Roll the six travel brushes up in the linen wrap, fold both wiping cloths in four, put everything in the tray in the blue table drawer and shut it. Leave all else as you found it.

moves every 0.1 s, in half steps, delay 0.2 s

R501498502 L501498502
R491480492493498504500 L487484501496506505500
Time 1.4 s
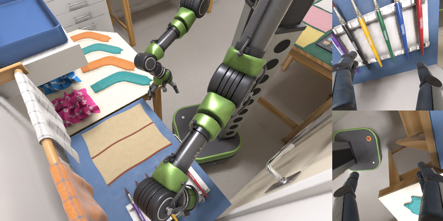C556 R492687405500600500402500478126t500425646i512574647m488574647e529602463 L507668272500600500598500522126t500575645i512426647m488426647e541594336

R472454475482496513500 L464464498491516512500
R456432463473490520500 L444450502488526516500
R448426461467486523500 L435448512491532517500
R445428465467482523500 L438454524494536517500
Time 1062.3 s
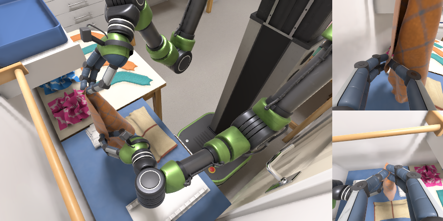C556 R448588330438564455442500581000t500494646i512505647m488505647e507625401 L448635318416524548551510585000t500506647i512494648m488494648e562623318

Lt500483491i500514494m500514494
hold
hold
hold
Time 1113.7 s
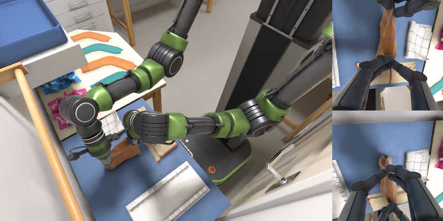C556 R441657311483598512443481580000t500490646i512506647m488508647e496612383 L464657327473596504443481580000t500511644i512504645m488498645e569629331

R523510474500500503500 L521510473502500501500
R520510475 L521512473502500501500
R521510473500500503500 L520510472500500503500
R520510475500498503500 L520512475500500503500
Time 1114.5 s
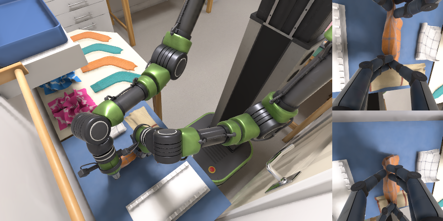C556 R448662300480597513443478579000t500490646i512506647m488508647e500610378 L471662316470595506444478580000t500511644i512504645m488498645e577631330

R518520478502500501500 L517522480500498503500
R517520480500500503500 L517522480
R517520480 L517520480500500503500
R518522481 L517520480
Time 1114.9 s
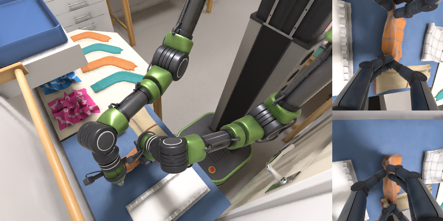C556 R451665297479597514444477579000t500490646i512506647m488508647e501609376 L474665313469595506443476579000t500511644i512504645m488498645e579631330

R515522482500500503500 L515522482500500503500
R514524483 L514526483
R514524483 L514526483
R516524484499498502500 L514526483500500503500
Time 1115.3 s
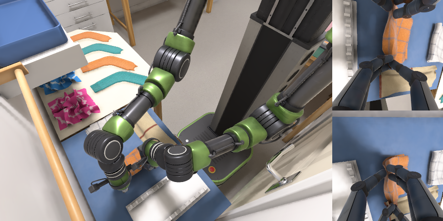C556 R454670293478596514444475579000t500490646i512506647m488508647e502608373 L476669309468594507444475579000t500511644i512504645m488498645e581632330

R515526486500498503500 L514526483
R514526488 L513528485
R511526488498500503500 L511526488499500502500
R510526490 L510526490499498502500t500492497
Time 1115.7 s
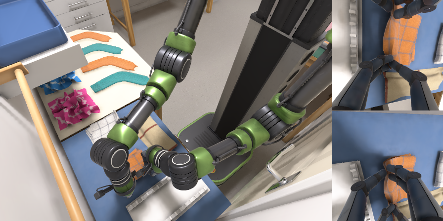C556 R456675290476596514444474579000t500490646i512506647m488508647e502606371 L479675306467594507444474579000t500511644i512504645m488498645e583632330

R507522493 L507522493
R505516496 L505516496499500502500
R504508498 L503510500499500502500
hold
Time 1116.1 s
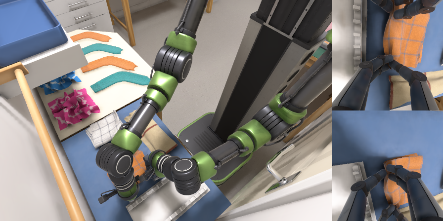C556 R458680288475596514444474579000t500490646i512506647m488508647e503604368 L480680303466594507444474579000t500511644i512504645m488498645e584632330

Lm500507497
hold
hold
L502498501
hold
R499498504
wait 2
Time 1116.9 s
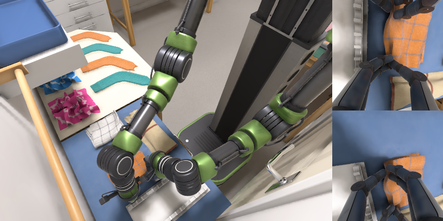C556 R458680287475596513444475579000t500490646i512506647m488508647e503603368 L480680303465594506444474579000t500511644i512504645m488498645e584632330

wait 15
Rt500513494i500491496m500490496 L500498503t500493497i500504498m500505498
Rt500505497i500499498m500498498 Lt500499499i500494500m500497500
R500496503t500495499i500508499m500506499 Lt500505501i500483501m500488501
Rt500492500i500511500m500509500 Lt500508502i500486501m500485501
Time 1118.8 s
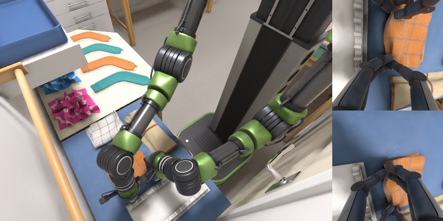C556 R458680287475596513444475579000t500490646i512506647m488508647e503604368 L480680303465594506444474579000t500511644i512503645m488498645e584632330

Rt500490500i500511500m500509500 Li500484501m500486501
Rt500494501i500506501m500506501 Li500491501m500493501
Rt500498500m500502500
hold
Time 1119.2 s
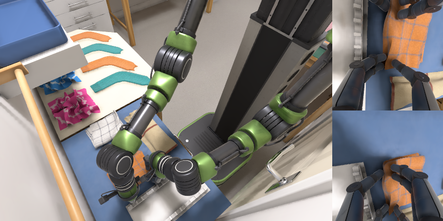C556 R458680287475596513444475579017t500482645i512516646m488516646e503604368 L480680303465594506444474579016t500518645i512487646m488484646e584632330

L502496501
R503496502 L502494501
R503494502 L502494501
L500494503
R500494503
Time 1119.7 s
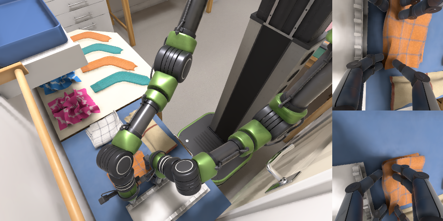C556 R458680287475596513444475579019t500481646i512517647m488517646e503604368 L481680303465594506444474579019t500519645i512484646m488482647e585632330

hold
hold
hold
hold
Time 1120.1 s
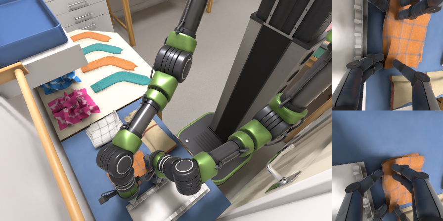C556 R458679287475596513444475579019t500481646i512517647m488517646e503604368 L480679303465594506444474579019t500519645i512483646m488482647e585632330

hold
R504496498 L504496498
R507494493 L507494493
R512486489 L512488486
R514478488 L516480484
R510468492 L515470489
R506462502 L512462496
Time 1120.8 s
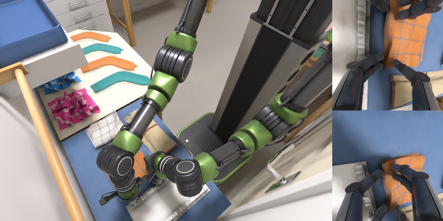C556 R459678286475596514444475579019t500481646i512517647m488517646e503603368 L481678302465594506444474579019t500519645i512483646m488482647e585632330

R501460516 L512460501498500499500
R498462523496500499500 L512462504
R495468531494500498500 L515466506497500498500
R493472534492500497500 L518472505497500498500
